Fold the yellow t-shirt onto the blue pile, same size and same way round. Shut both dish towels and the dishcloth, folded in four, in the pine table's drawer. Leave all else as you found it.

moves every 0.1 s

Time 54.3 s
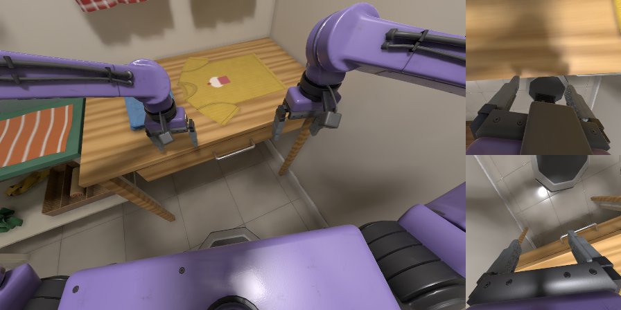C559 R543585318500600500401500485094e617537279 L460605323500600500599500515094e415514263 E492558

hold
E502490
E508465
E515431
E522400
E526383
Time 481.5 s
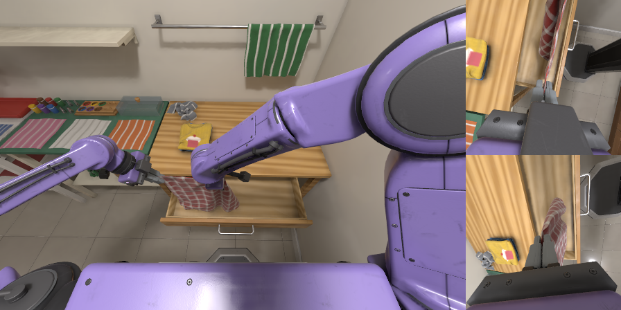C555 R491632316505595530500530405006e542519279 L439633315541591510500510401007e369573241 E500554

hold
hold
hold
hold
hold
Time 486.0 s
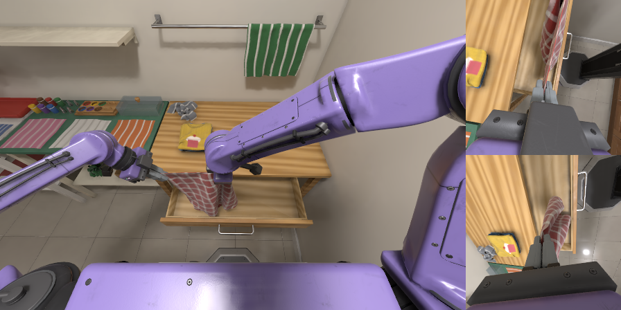C555 R495622316494596526500526403006e557515279 L444627316551586505500506400007e369574243 E500554

R513461509495501496500 L523483509496500484500
R513463509495501496500 L523486509496501484500
R513465509495501496500e521499499 L524490509496501484500
R513466509496501495500e517499499 L526493509497501483500
R514467510496501494500 L528496509498500483500
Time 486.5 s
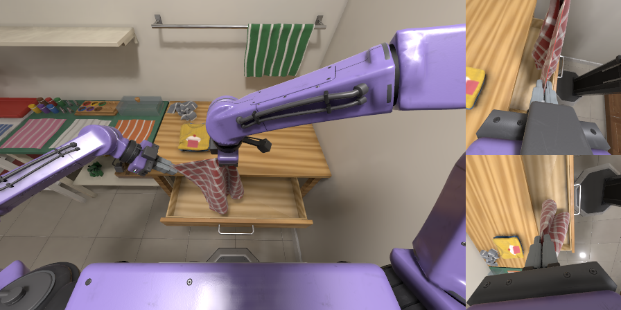C555 R500607320500598520500520402006e567514278 L454623320569572500500501400007e370577249 E500554

R515468510496501494500 L530497510499500482500
R515468510495501493500 L531498510500499482500e504516512
R515469509495501493500 L532499509500499482500
R514472508495501493500 L532500508500499482500
R513475507496501493500 L531501507500500482500
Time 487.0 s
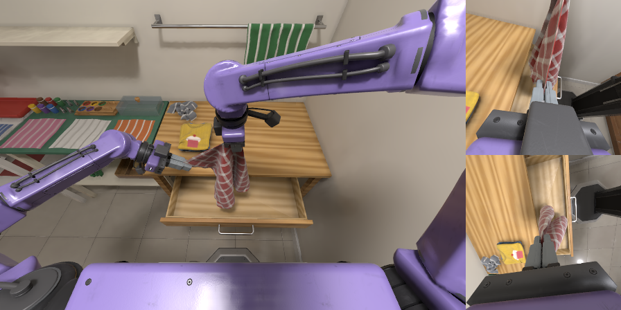C555 R506594323510599513501513401006e570513277 L467622323585553500500500400007e372583255 E500554

R512479505496501493500 L530502505501500482500
R510481503496501493500 L529503503501500482500
R508483501496501494500 L526505501500499482500
R507485501497501494500 L524508500500499482500
R506487500497501494500 L523511500500499482500
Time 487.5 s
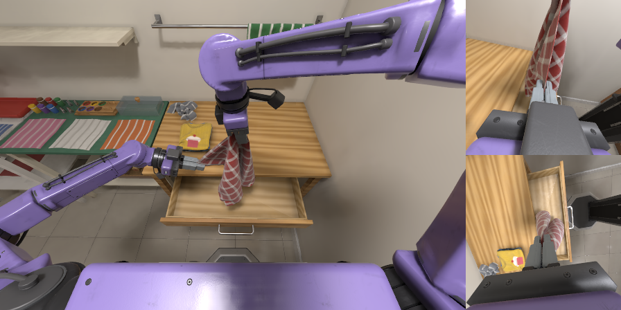C555 R510587325519598508500508400006e568512275 L479623324595530500500500400007e374591259 E500554

R506489500497501494500 L522513500500499482500
R504492500498500495500 L517512500500500485500
R503494500498500496500 L512511500500500488500
R502496500499500498500 L506508500
hold
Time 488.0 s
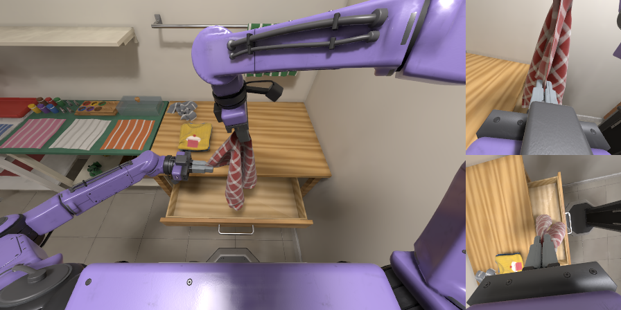C555 R511585324525597505500505400006e564512275 L485626325599512500500500400007e378600262 E500554

hold
hold
hold
hold
hold
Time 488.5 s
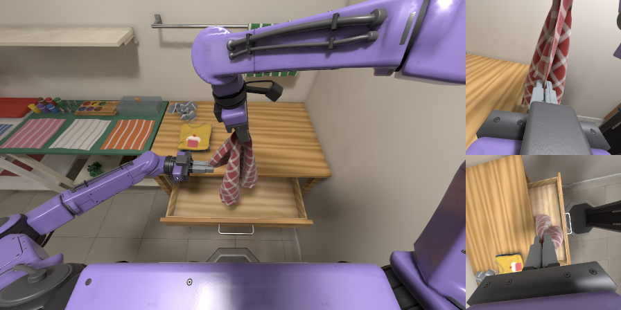C555 R511585324526597505500505400006e564512275 L485626325599512500500500400007e379600262 E500554

hold
hold
hold
hold
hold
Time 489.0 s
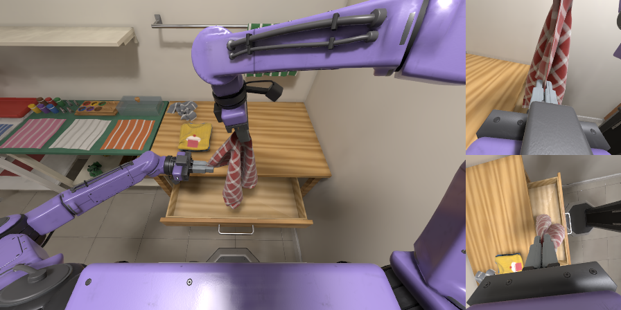C555 R511585324526597505500505400006e564512275 L485626325599512500500500400007e379600262 E500554

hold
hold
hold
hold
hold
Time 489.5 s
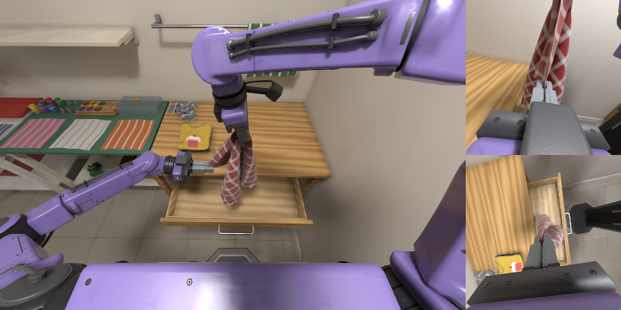C555 R511585324526597505500505400006e564512275 L485626325599512500500500400007e379600262 E500554

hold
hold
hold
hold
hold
